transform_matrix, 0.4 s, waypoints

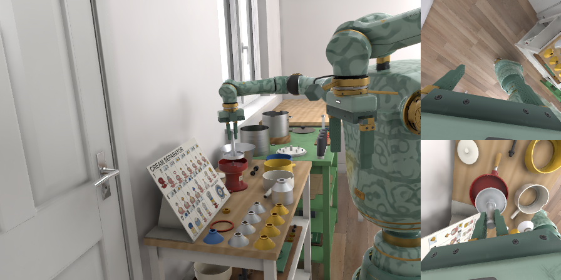R 427 -599 243, 0 1 -100, -100 -1 0, 17. L 391 380 424, 0 0 -100, 0 -100 0, 110. Base. Camera 769 1093 662, -14 -96 -24, -98 16 -8
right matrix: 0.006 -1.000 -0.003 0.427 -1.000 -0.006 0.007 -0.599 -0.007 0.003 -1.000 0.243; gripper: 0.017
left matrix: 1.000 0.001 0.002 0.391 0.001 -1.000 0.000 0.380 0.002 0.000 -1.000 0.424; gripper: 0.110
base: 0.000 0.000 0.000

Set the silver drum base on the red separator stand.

right matrix: 0.004 -1.000 0.003 0.431 -1.000 -0.004 -0.002 -0.615 0.002 -0.003 -1.000 0.228; gripper: 0.000
left matrix: 1.000 0.001 0.000 0.390 0.001 -1.000 0.000 0.381 0.000 0.000 -1.000 0.425
